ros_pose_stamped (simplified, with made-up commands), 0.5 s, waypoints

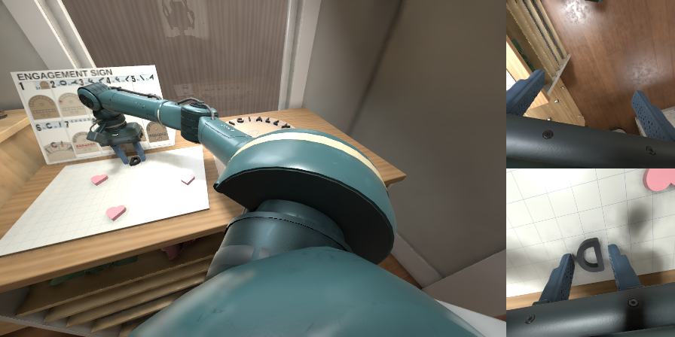R 598 -400 842, -1 -1 -100, 82 57 -1, 44. L 378 176 1136, 0 0 -100, 0 100 0, 110. Base. Head -72 40. Camera 56 -81 1196, 24 -73 -64, -95 -31 0
right_pose: {position: {x: 0.5977, y: -0.3999, z: 0.8424}, orientation: {x: -0.463, y: -0.886, z: 0.005, w: 0.004}}
right_gripper: {position: 0.0440}
left_pose: {position: {x: 0.3779, y: 0.1755, z: 1.1357}, orientation: {x: -0.001, y: 1.000, z: 0.000, w: 0.000}}
left_gripper: {position: 0.1100}
base: {forward: 0.0000, left: 0.0000, turn_left: 0.000}
head: {pan: -1.253, tilt: 0.701}

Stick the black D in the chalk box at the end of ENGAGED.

right_pose: {position: {x: 0.5968, y: -0.4002, z: 0.8423}, orientation: {x: -0.463, y: -0.886, z: 0.005, w: 0.004}}
right_gripper: {position: 0.0014}
left_pose: {position: {x: 0.3779, y: 0.1755, z: 1.1356}, orientation: {x: -0.001, y: 1.000, z: 0.000, w: 0.000}}
base: {forward: -0.0001, left: -0.0002, turn_left: 0.000}
